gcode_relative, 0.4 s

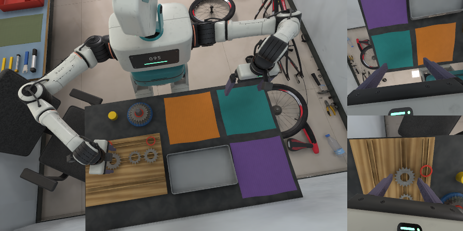R 507 -270 41, 0 0 -100, -99 17 0, 88. L 329 339 218, 0 0 -100, 0 -100 0, 128. Base. Camera 635 23 939, -32 2 -95, 15 99 -3

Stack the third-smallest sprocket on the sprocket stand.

T1 G91 G1 X1.4 Y0.1 Z-6.4
